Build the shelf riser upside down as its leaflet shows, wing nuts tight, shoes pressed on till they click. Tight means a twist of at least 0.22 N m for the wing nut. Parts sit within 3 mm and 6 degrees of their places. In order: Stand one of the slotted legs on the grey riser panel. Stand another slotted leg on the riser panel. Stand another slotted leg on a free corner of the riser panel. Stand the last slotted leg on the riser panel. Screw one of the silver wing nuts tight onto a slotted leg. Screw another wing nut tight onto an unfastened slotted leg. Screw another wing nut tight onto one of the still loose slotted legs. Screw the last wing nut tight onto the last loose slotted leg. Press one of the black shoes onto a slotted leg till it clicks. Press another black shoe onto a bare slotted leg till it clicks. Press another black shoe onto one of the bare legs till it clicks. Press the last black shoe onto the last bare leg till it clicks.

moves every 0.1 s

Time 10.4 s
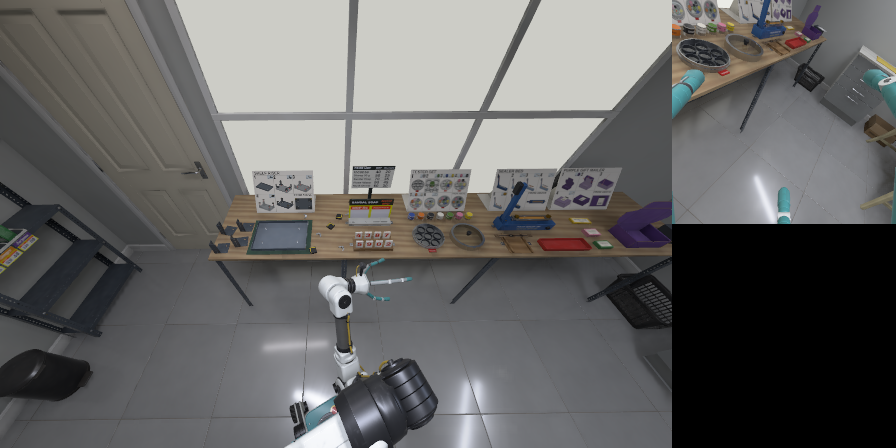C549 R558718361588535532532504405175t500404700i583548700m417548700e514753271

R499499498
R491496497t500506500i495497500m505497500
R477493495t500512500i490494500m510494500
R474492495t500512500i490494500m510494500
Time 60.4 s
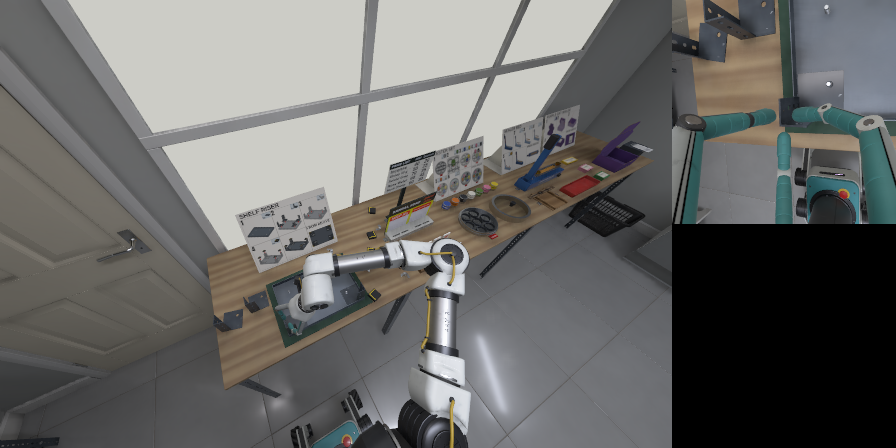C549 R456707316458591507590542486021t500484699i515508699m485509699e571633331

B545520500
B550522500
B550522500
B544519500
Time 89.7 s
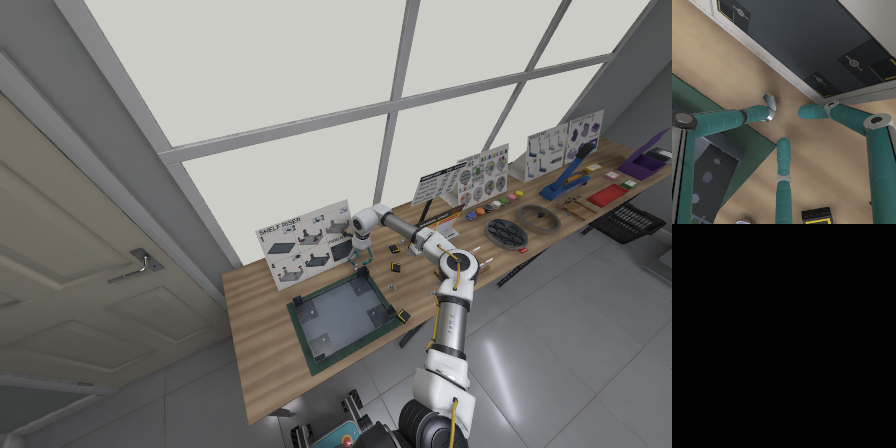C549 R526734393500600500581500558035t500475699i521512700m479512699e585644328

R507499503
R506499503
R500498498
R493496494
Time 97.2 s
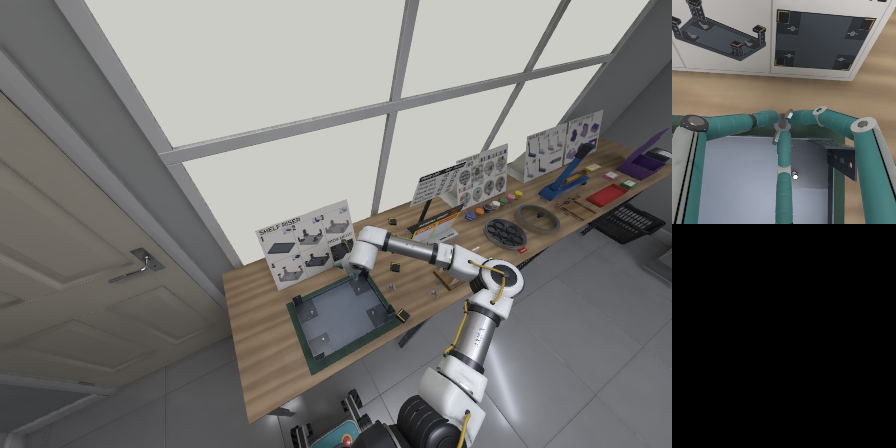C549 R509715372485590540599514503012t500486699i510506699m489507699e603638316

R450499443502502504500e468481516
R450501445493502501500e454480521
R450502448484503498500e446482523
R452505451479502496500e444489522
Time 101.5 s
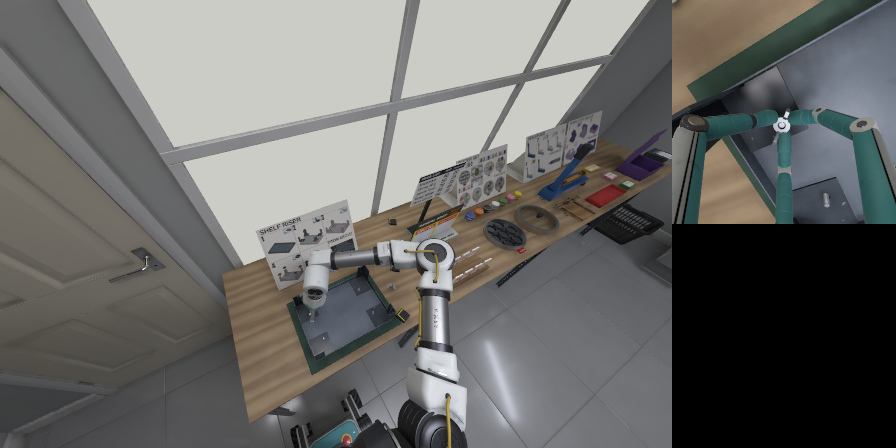C549 R475736333488599504585513448012t500486699i509505699m489507699e568638333

Rt500499500i501500500m500501500
Rt500499500i502501500m499501500
Rt500499500i502501500m499501500
R500499499t500498500i502501500m498500500
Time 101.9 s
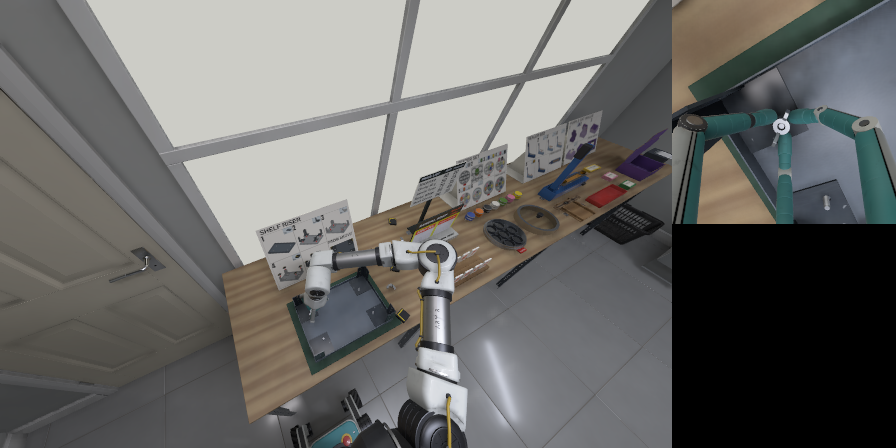C549 R475736333486599505584515448017t500484699i511506699m487509699e570638333

Rt500494500i506504500m495502500
Rt500492500i509506500m491504500
Rm494503500
hold
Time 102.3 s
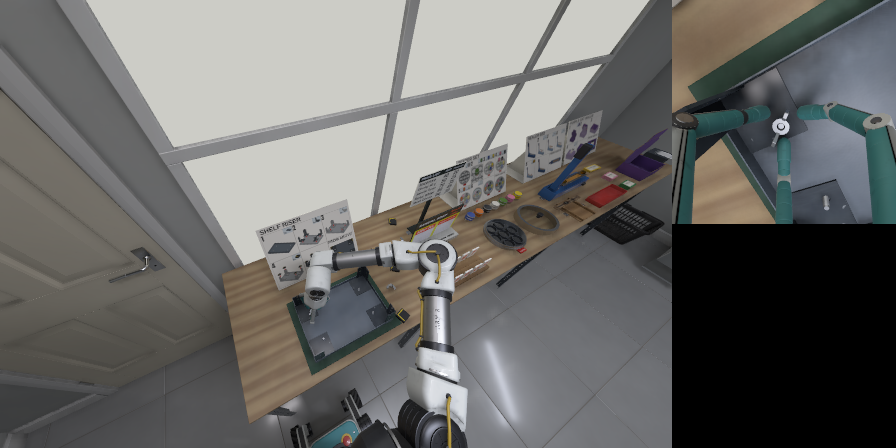C549 R475736333486599505584515448035t500476699i520511699m479512699e570638333

hold
hold
R502498497501494501500t500495500i504503500m496502500
R505497496503487502500
R507497495504483502500
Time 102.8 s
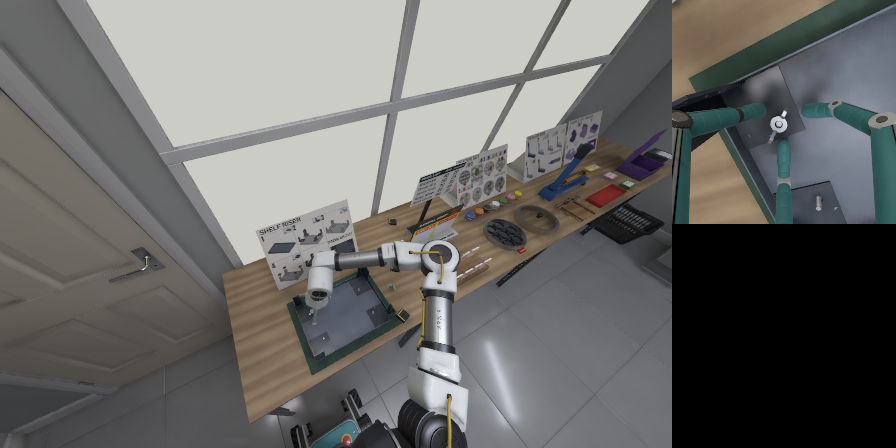C549 R475736333484599506587517454043t500472699i524514699m476514699e572638332

R507497496504483501500
R506498500502489501500
R506498505
R508499506
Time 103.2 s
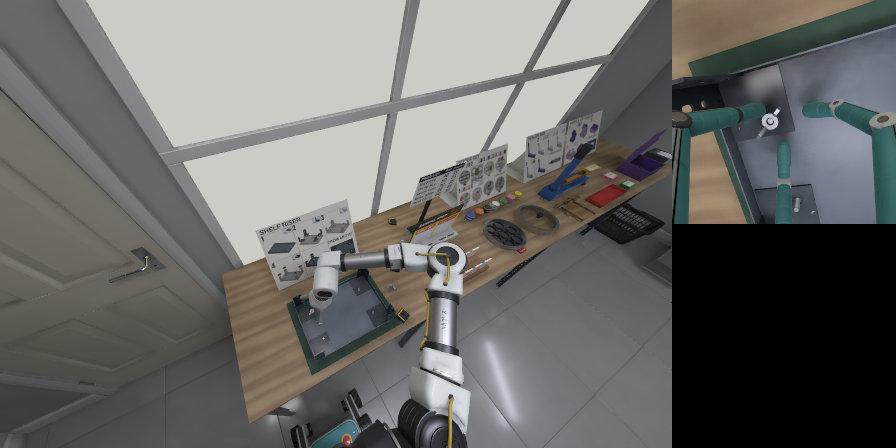C549 R478735334482598506593519469045t500471699i525515699m475514699e576640331

R509499506
R510499503
R510499500
R510499497
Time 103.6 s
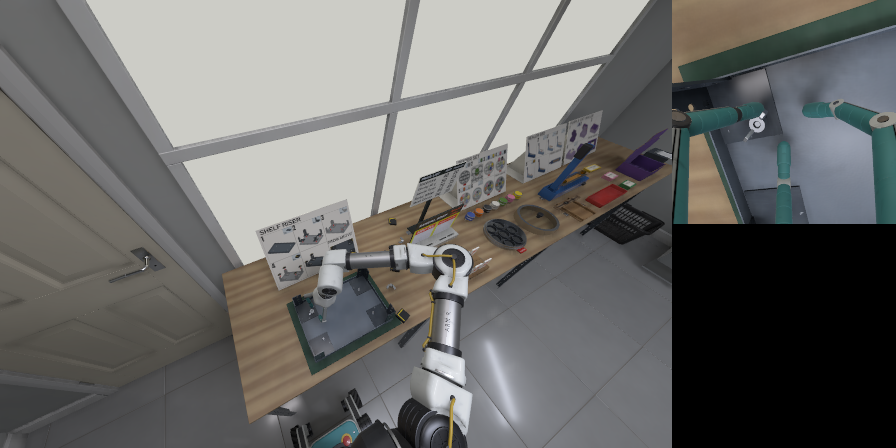C549 R482735335481598506593519469046t500469699i525515699m475514699e580641330

R510499494t500502500
R509499492
R507499489t500504500e505499497
R504499487t500506499e503498498
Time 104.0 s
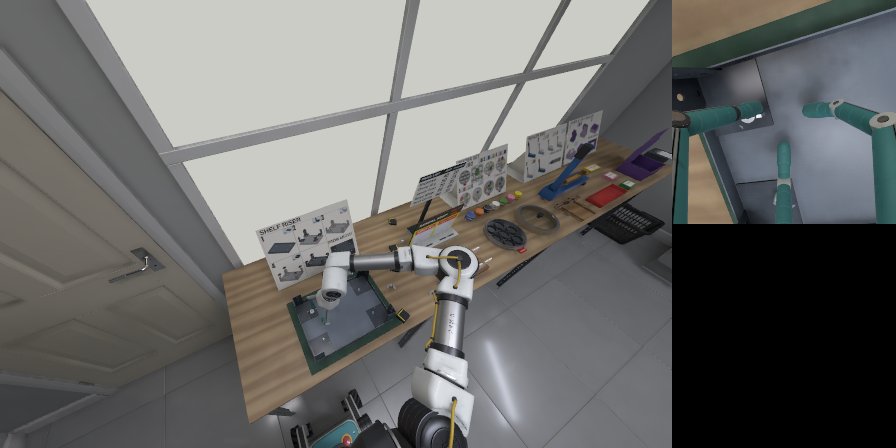C549 R485735332482598506593520469047t500468700i525515699m475514699e583640328

R501499486e500497499
R497499485t500506499e497499501
R495498486t500505499
R492499487t500503500
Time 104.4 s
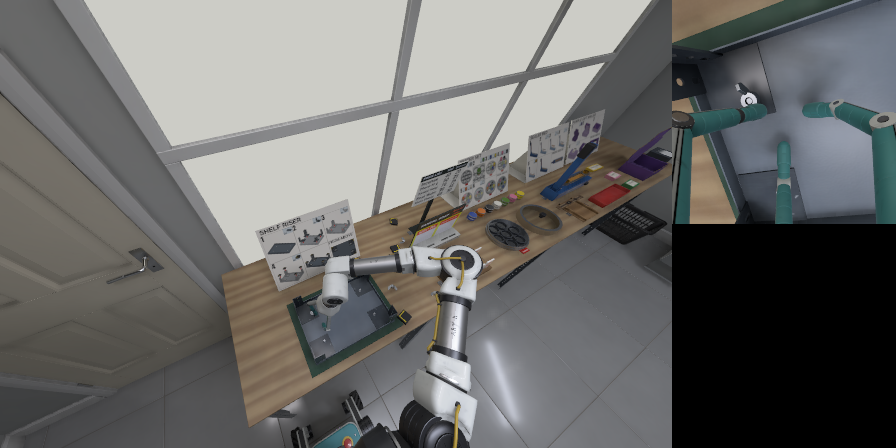C549 R485733326482598506593519468043t500473699i525515699m475514699e583637326

R490499489500499500500
R488499491
R487499495t500498500
R487499500t500496500
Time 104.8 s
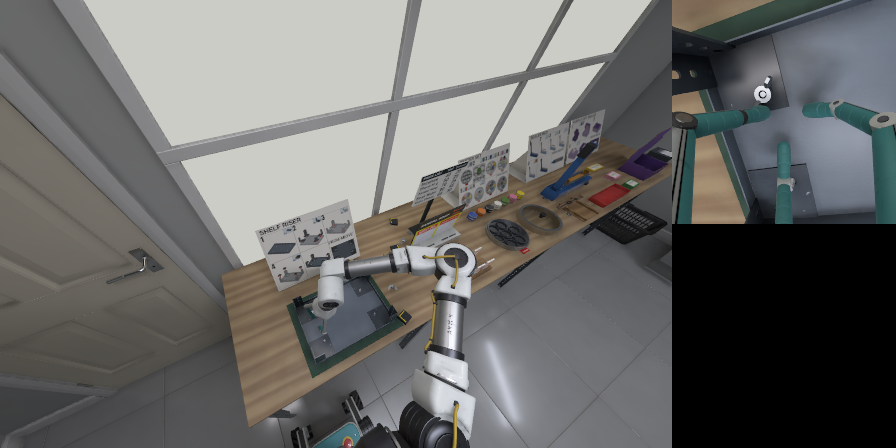C549 R481733324482598506593519469041t500477698i525515699m475514699e579636328

R488499502t500495501
R489499505t500493501
R491499508t500491502
R494499511t500491501
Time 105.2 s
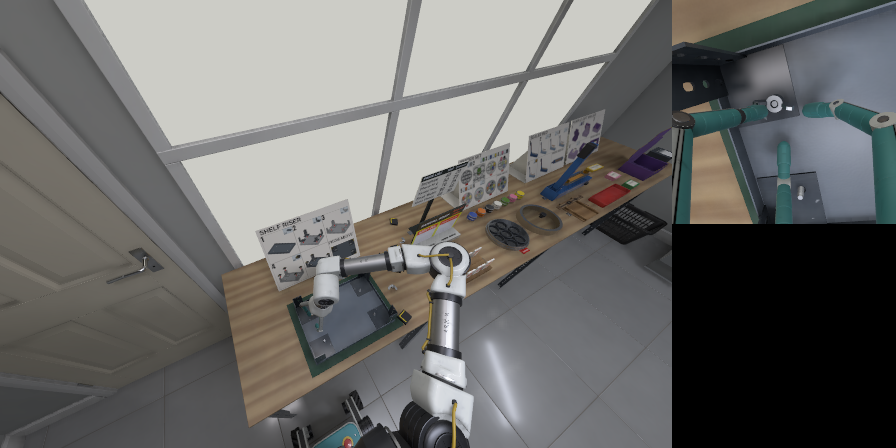C549 R478733326482598506593519469043t500474699i525515699m475514699e576636329

R498499511t500493501
R501499511t500495501
R504499511t500497501
R506499510
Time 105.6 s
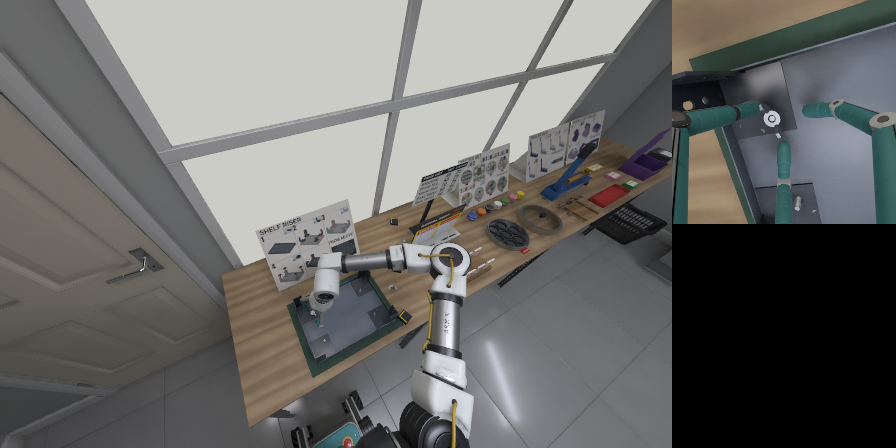C549 R479733331482598506593519469048t500467700i525515699m475514699e577637329

R508499508t500501500
R510499505t500502500
R511499502t500504499
R511499499
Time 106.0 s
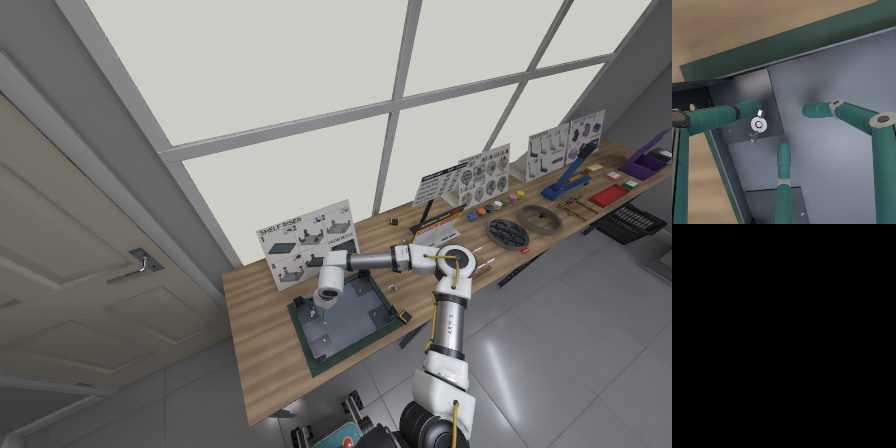C549 R482733333481598506593520469048t500466700i525515699m475514699e581638328

R511499496t500505499e510498495
R509499492t500506499e508499496
R507499489
R505500487t500506499
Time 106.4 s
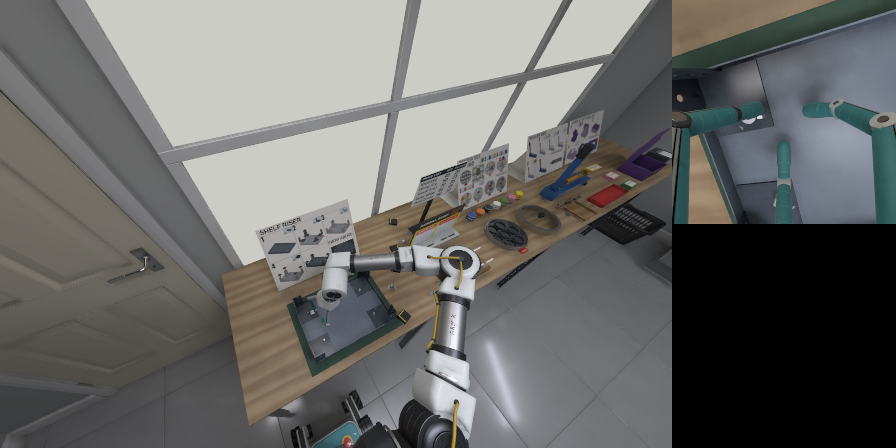C549 R485734331482598506593520469046t500469700i525515699m475514699e583639328

R502499487t500506499
R499499486
R496499486
R493499487
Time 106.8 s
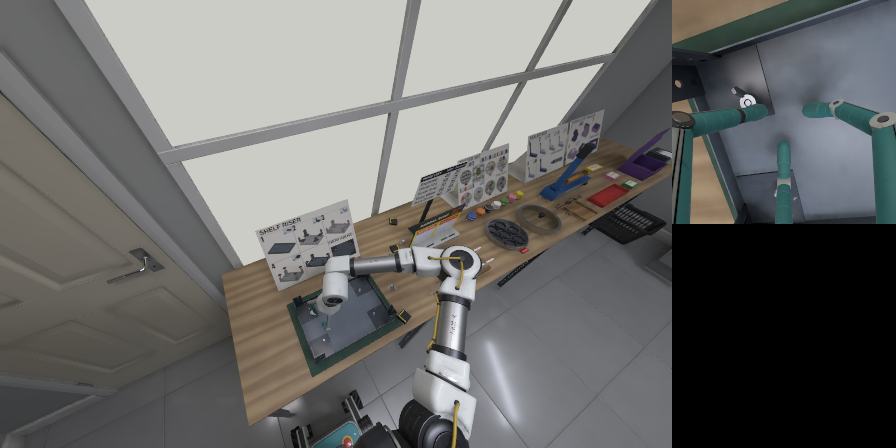C549 R485734327482598507593520469043t500474699i525515699m475514699e583638327

R491499488t500501500
R489499490
R487499493t500499500
R486498497t500496500
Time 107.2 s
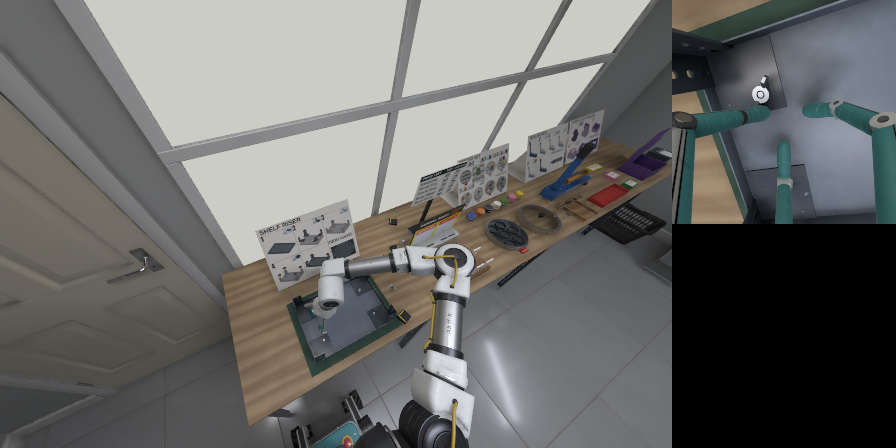C549 R481734325482598506593519469041t500477698i525515699m475514699e579638329

R487498501t500495501
R489499504t500493501
R491499507t500492502
R494499510t500492501
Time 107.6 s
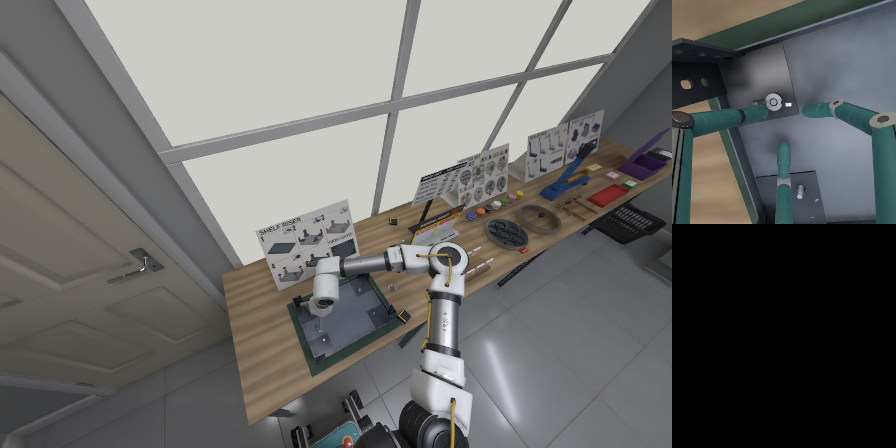C549 R478734326482598506593519469043t500474699i525515699m475514699e576638330

R496499511t500493501
R500499512t500495501
R502499511e505499498
R502499507e504498498
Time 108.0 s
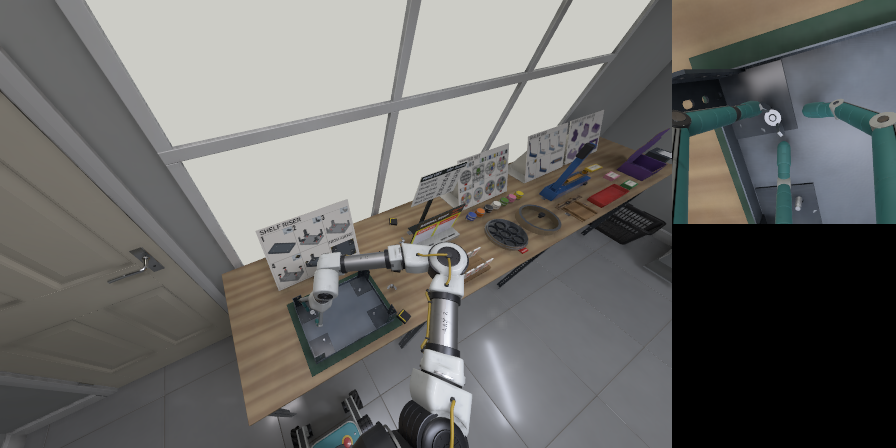C549 R478735331482598506593519469047t500467700i525515699m475514699e576639330

R501499503t500500501e501500499
Rt500502500e501503500
hold
Rt500503499
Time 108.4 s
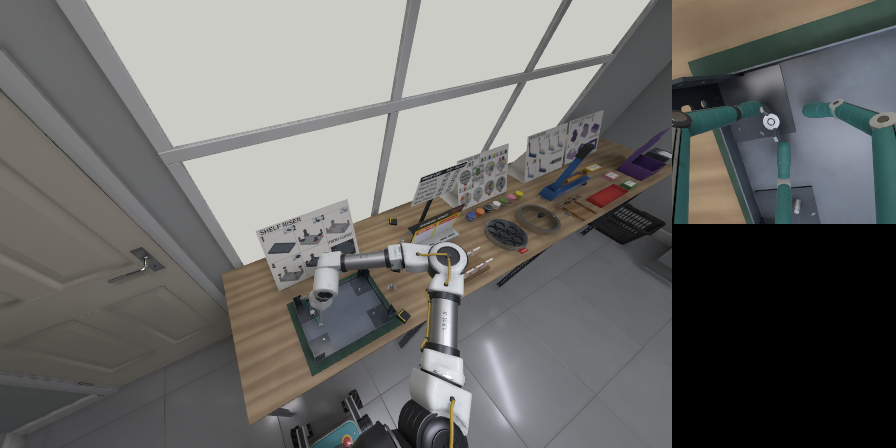C549 R478735332482598506593519469047t500467701i525515699m475514699e576638330

Rt500504499
R501499500
R504499503t500505498
R508499504
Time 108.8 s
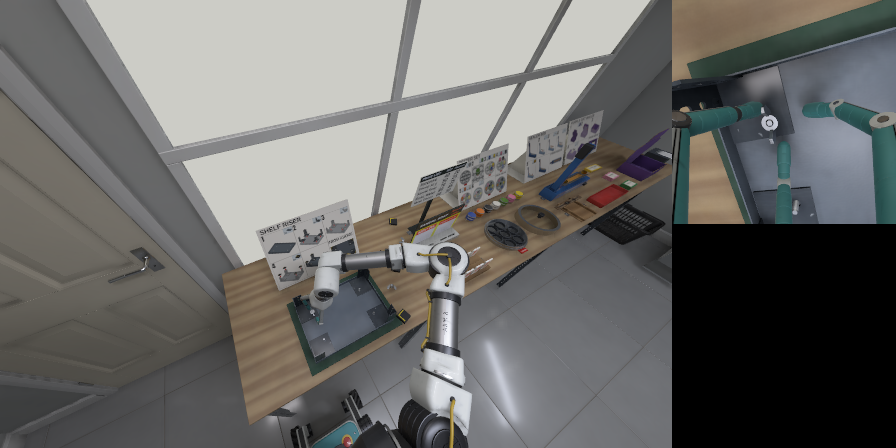C549 R478735333482598506593519469046t500469700i525515699m475514699e577638330

R510499504t500505499
R511499502
R511498499
R510499496
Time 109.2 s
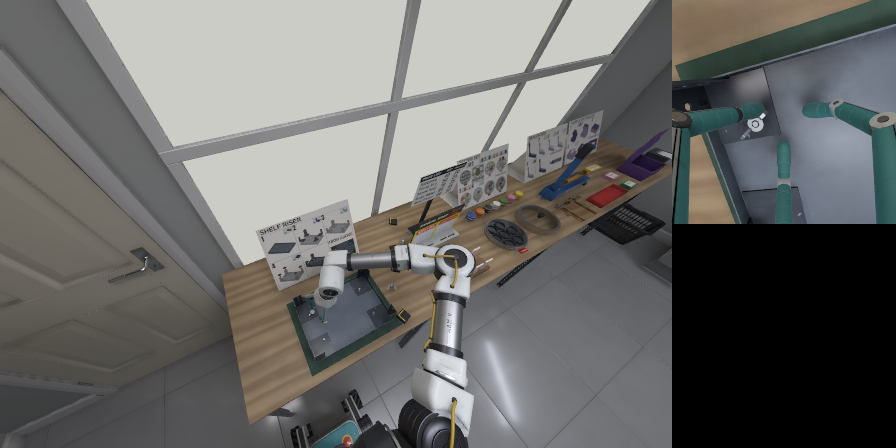C549 R482735334482598506593519469045t500470699i525515699m475514699e581639329

R509499493t500504499
R507499491
R505498488t500505499
R503498487
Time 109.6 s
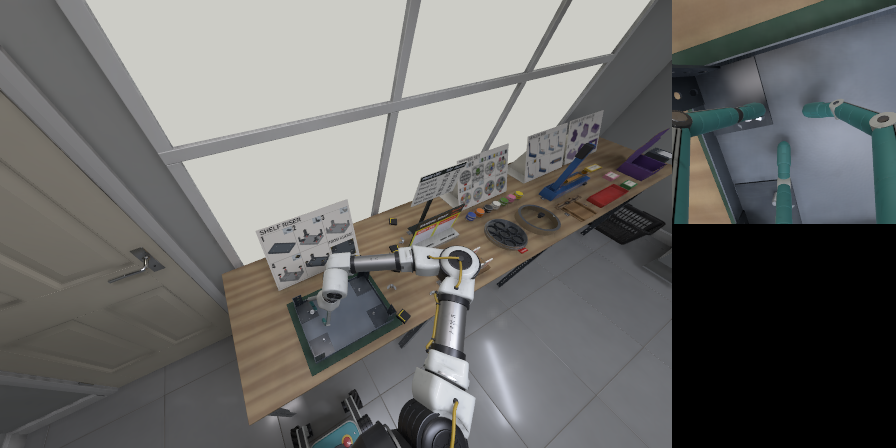C549 R485735331482598506593520469045t500471699i525515699m475514699e584640328

R500499486
R496499486t500503500
R493499487
R491499488
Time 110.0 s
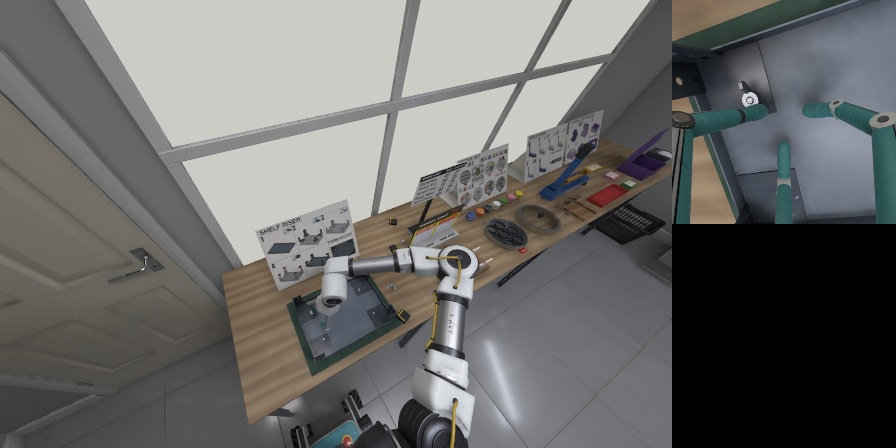C549 R484735327482598507593519469043t500474699i525515699m475514699e582639328

R489499490t500500501
R488499493
R487499497t500496501
R488499501t500495500
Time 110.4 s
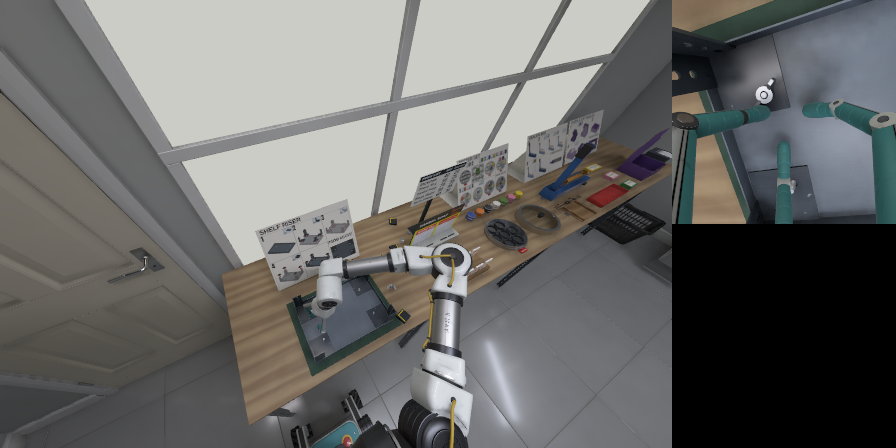C549 R481735326482598506593519469041t500477699i525515699m475514699e578639330

R489499504t500494500
R490499507t500492501
R492498509t500492501e495500501
R495498511t500493501e498499500
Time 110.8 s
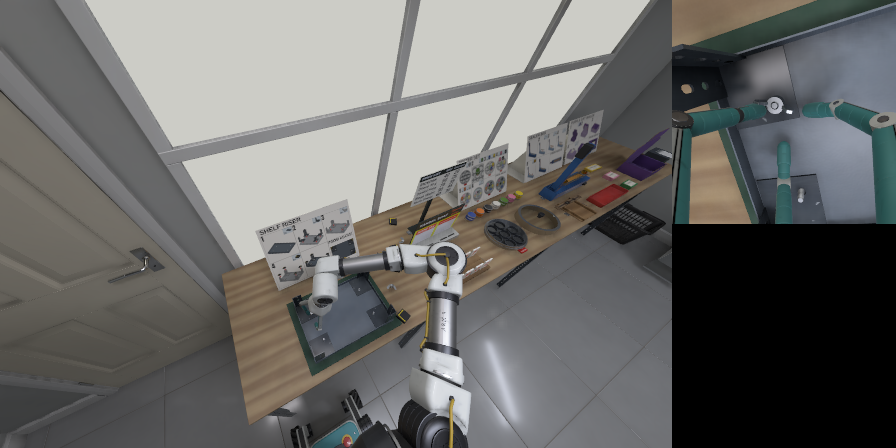C549 R477735328482598506593519469045t500471699i525515699m475514699e575639331

R499499512t500495501
R503500512
R506499511
R508499509t500499500
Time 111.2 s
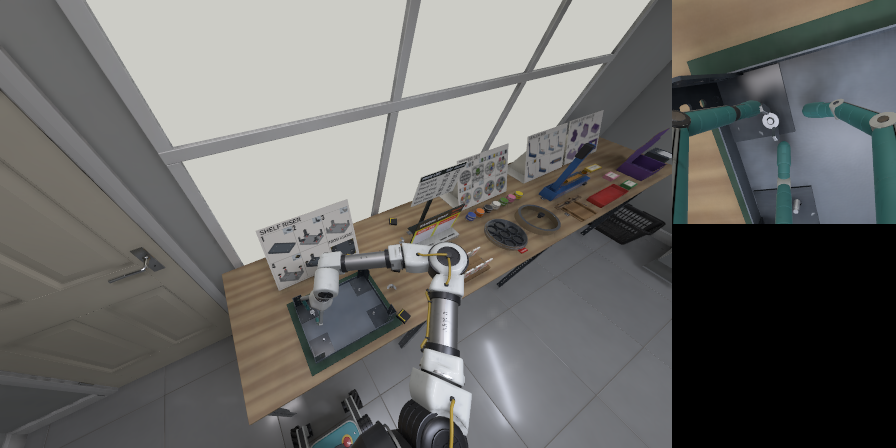C549 R478735333482598506593519469048t500466700i525515699m475514699e576639330

R509499506t500502499
R510499503
R511499500t500504499
R511499497t500505500
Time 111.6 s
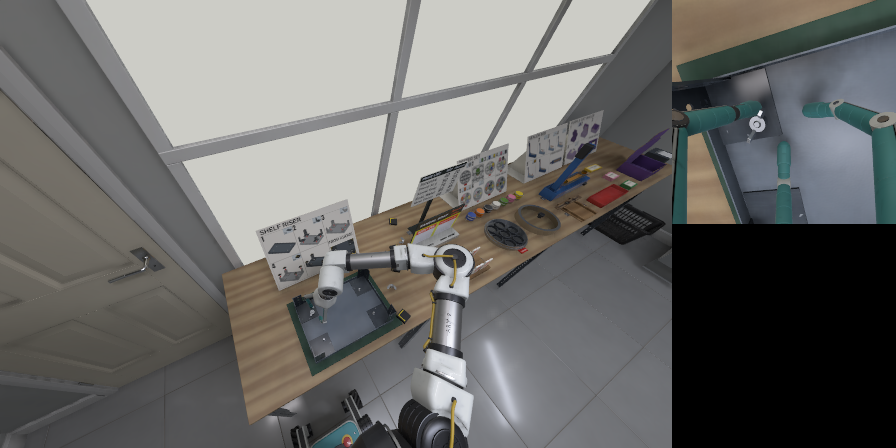C549 R482735334482598506593519469048t500467700i525515699m475514699e581640329

R510499494
R508499492t500506499
R506499489t500506499
R504499487t500507499
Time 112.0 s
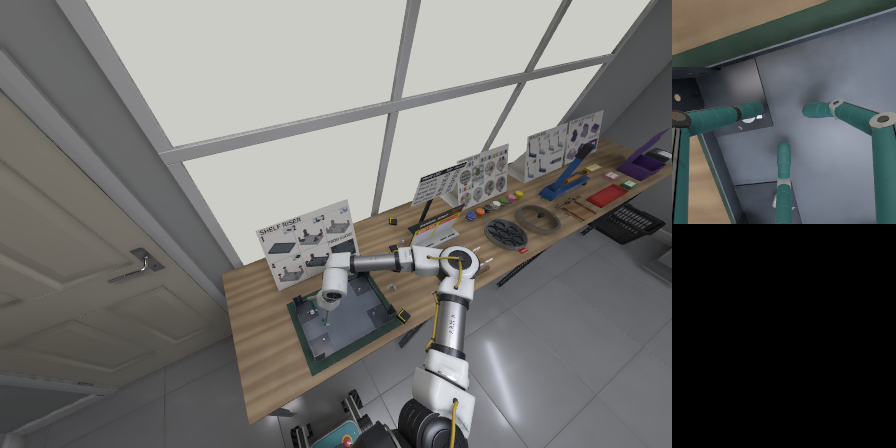C549 R485735332481598506593520469047t500468700i525515699m475514699e584640328

R501499486
R498499486t500506499
R494499486
R492499487
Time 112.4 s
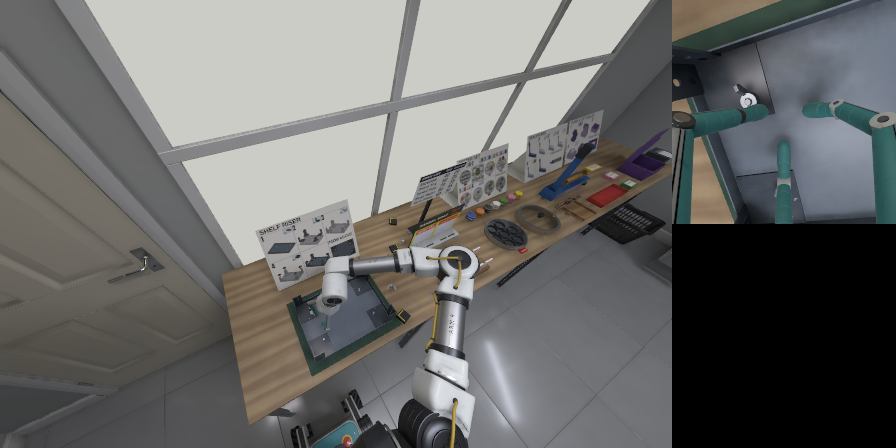C549 R484735328482598507593519469043t500474699i525515699m475514699e583640328

R489499489t500501499
R488499491t500499500
R487498496t500496501
R488498499t500495501
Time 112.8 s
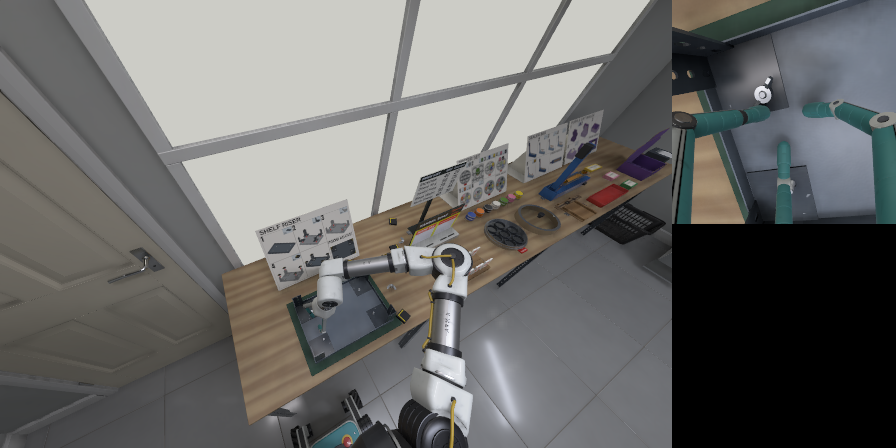C549 R481735326482598506593519469041t500477698i525515699m475514699e579639330

R489499502t500494501e491496502
R489499505t500493501e492498502
R491499508t500491502
R493499509t500490502
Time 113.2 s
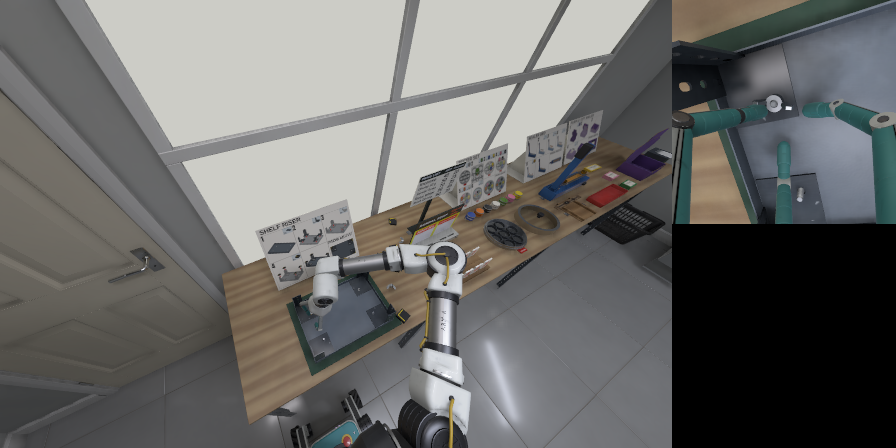C549 R477736328482598506593519469044t500472699i525515699m475514699e575638331

R497499511t500493501
R501499512
R504499511
R506499510
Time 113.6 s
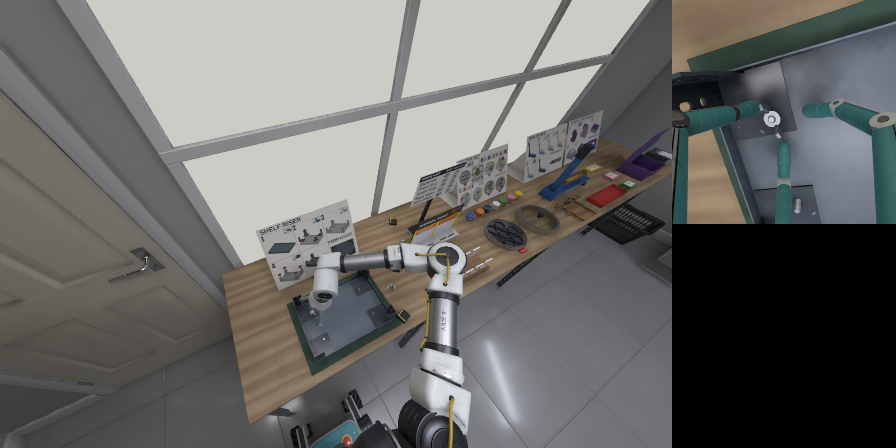C549 R478736332482598506593519469048t500467700i525515699m475514699e576639331

R508499508t500501500
R510499505t500502500
R511499502t500504500
R509498500
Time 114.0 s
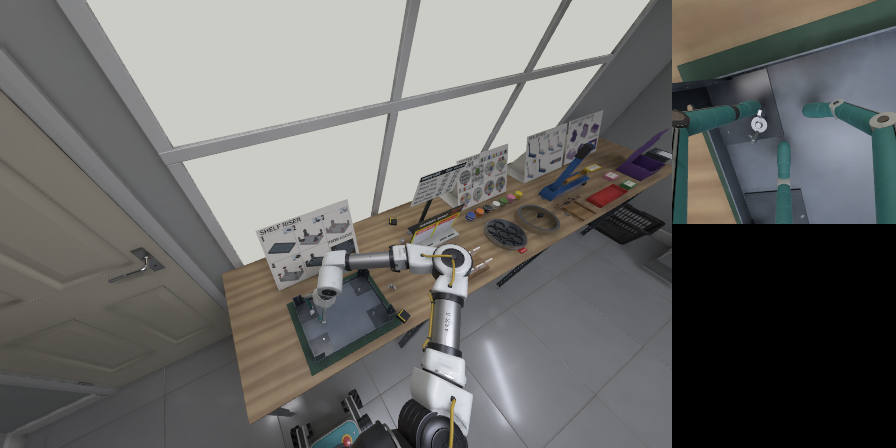C549 R481736334481598506593520469048t500466700i525515699m475514699e580640330

R504497499t500506499
R499493499t500506499
R496486499t500507499
R497482499t500502499i497498500m504498500
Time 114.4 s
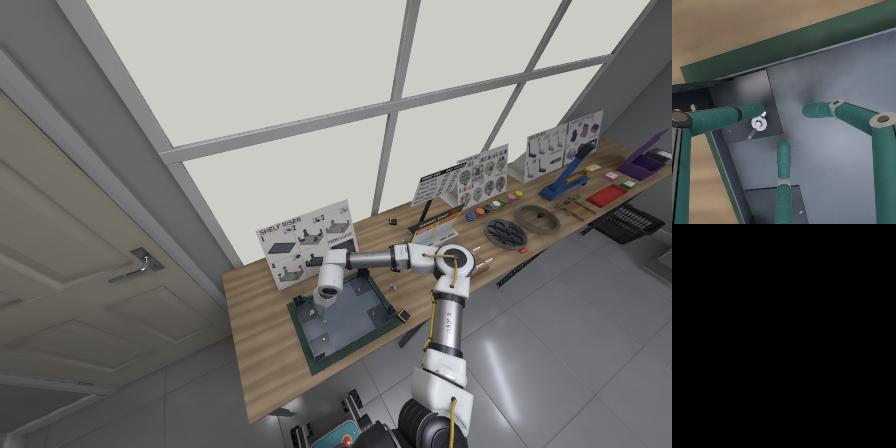C549 R481733335482598506593519469045t500471700i525515699m475514699e581640329

R498485498i492495500m508495500
R499491498t500504499i497498499m503498499
Rt500510498i494496498m506497498
Rt500502500i498499500m503499500
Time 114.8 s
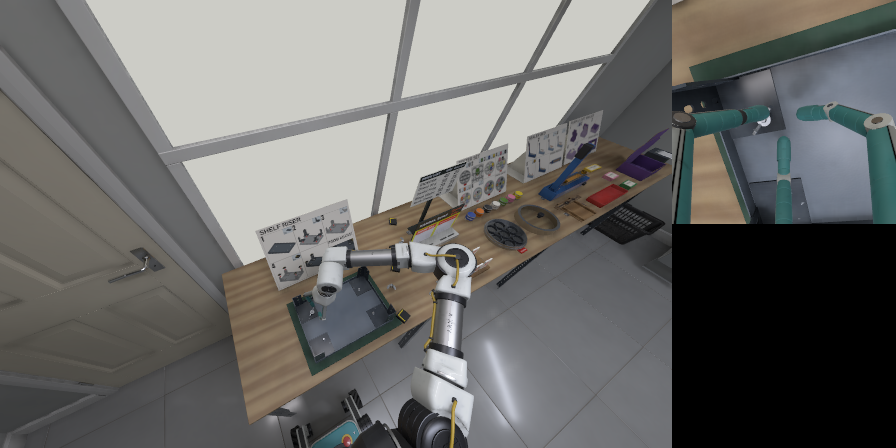C549 R481730335482598506593519469032t500476698i519511698m481511698e581638329

Rt500502501i499499501m502499501
Rt500502501i499499501m501499501
Ri499499501
Rt500504500
R499499499501497499500t500503499i496498499m505497499
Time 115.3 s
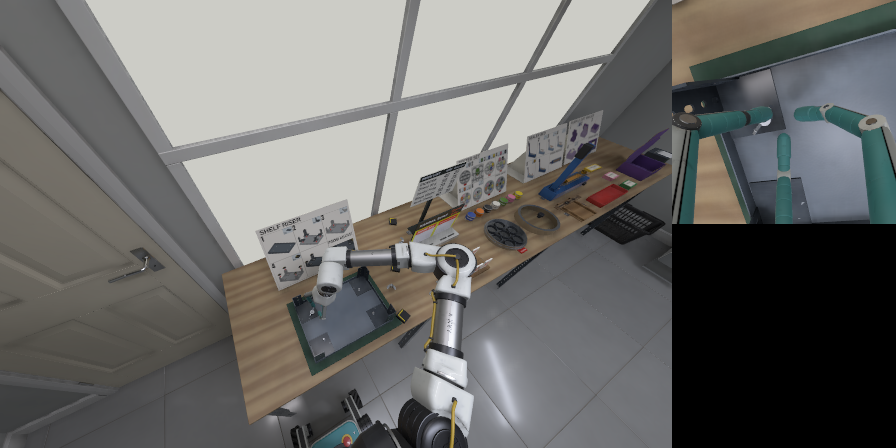C549 R481730335482598506593519469026t500480699i517509699m484509699e581638329

R497498498504481498500t500501500i499500500m500500501e497500501
R495498498507462496500t500502500i496498499m503498499
R494498498508449495500t500500501i502501501m497502501e494502503
R494498497509445495500m498501500e493503503
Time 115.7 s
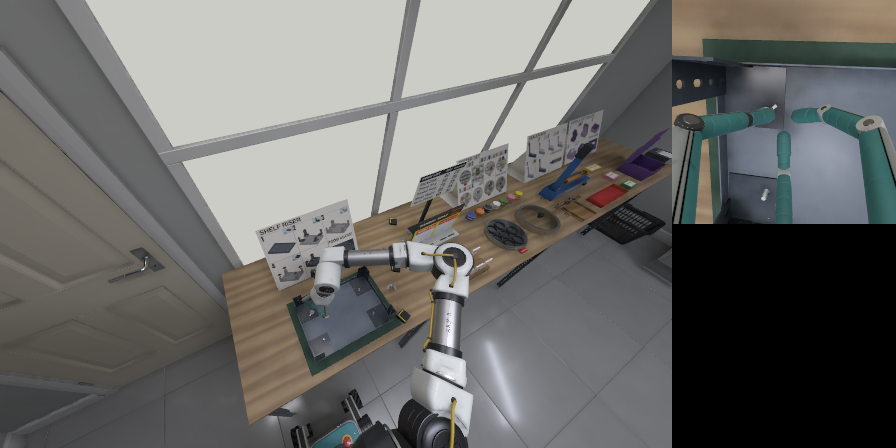C549 R480730334483598506598516507020t500482699i514508699m487508699e578638329

R494498497509445496500e495502502
R494498497508445496500e496502502
R494498497508445496500e494502502
R494499498508444495500
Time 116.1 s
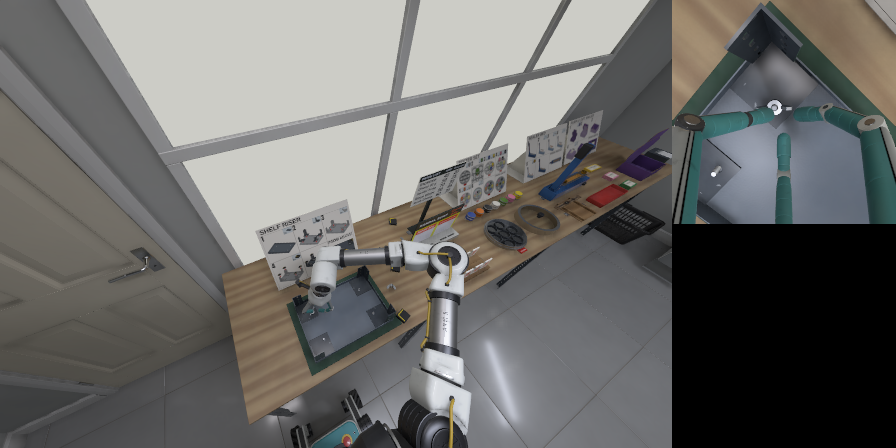C549 R478730334484599505571507570024t500481700i516509700m484509699e575638331

R494499498508444496500
R494500497507447496500
R496504498505464497500
R498508498502482498500
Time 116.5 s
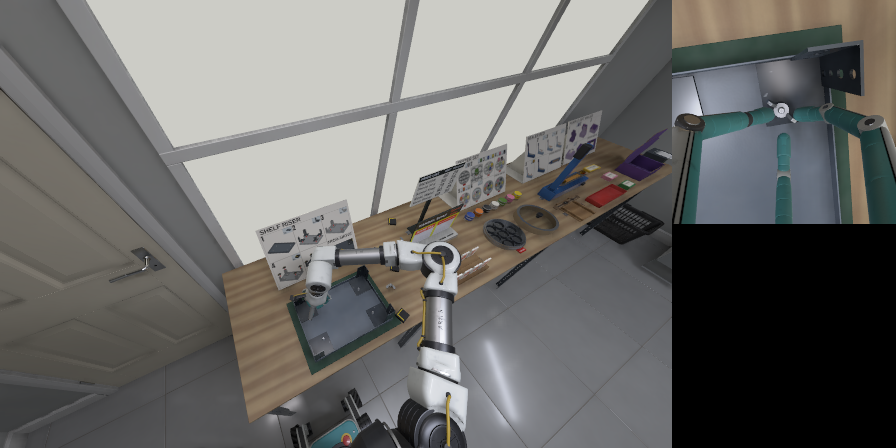C549 R476731334486599505516498599024t500481700i516509700m484509699e572641333

R499511499
R500511499500500500500
R500508499500506501500
R500503497499512501500e502501500
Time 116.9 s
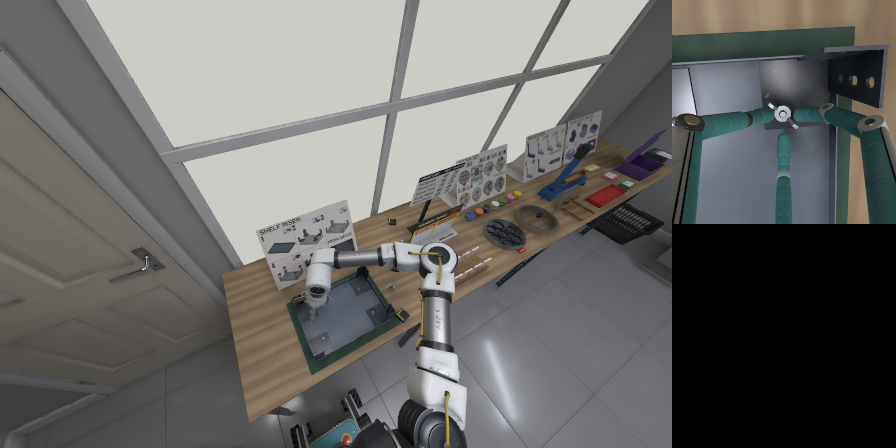C549 R476735334487599504512497599024t500481700i516509700m484509699e572643333

R500500496497523501500
R500499496496533501500
R499498496495539502500e501496499
R499498495495541502500
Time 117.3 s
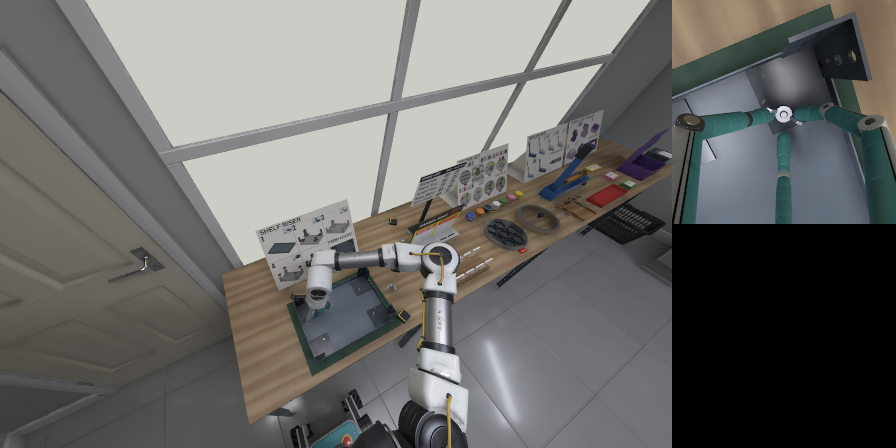C549 R476735332487599505547502588025t500482700i517509700m484509699e572641332

R498498496495541502500
R498498496494542502500i498500499
R498498496495542502500i497500499e499499500
R498498496495541502500e499496499
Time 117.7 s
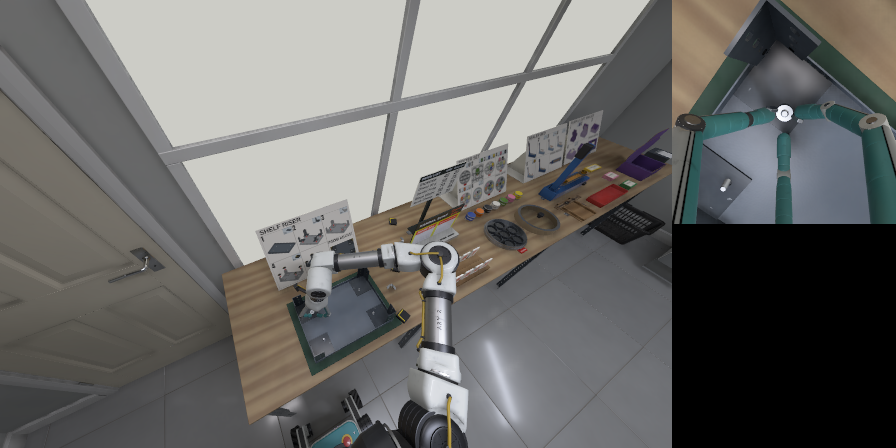C549 R476735331487599504581508558025t500482700i519509700m484509699e571640332

R497498497496535502500i495501499
R498498497496528502500i493501499
R498498498497524502500i491501499
R498498499497522501500t500498500i489502498
